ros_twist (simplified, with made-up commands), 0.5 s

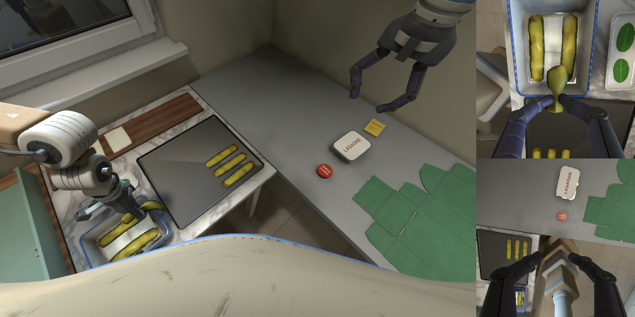R 380 -270 390, 0 0 -100, -69 -73 0, 41, tips 0 -29 146, 0 28 147. L 223 289 119, -4 3 -100, 71 70 0, 4, tips 0 11 145, 0 -10 144. Base. Head 0 60. Camera 83 0 664, 50 0 -87, 0 -100 0

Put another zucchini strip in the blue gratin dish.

right_twist: {linear: {x: 0.000, y: 0.001, z: 0.000}, angular: {x: 0.00, y: 0.00, z: 0.00}}
right_gripper: {position: 0.041}
right_thumb: {thumb_x: 0.000, thumb_y: 0.000, thumb_z: 0.000}
right_index: {index_x: 0.000, index_y: 0.000, index_z: 0.000}
left_twist: {linear: {x: -0.077, y: 0.077, z: -0.065}, angular: {x: 0.01, y: -0.01, z: -0.01}}
left_gripper: {position: 0.000}
left_thumb: {thumb_x: 0.000, thumb_y: -0.002, thumb_z: 0.001}
left_index: {index_x: 0.000, index_y: 0.000, index_z: 0.000}
cmd_vel: {linear: {x: 0.000, y: 0.000}, angular: {z: 0.000}}
head: {pan: 0.00, tilt: 0.00}
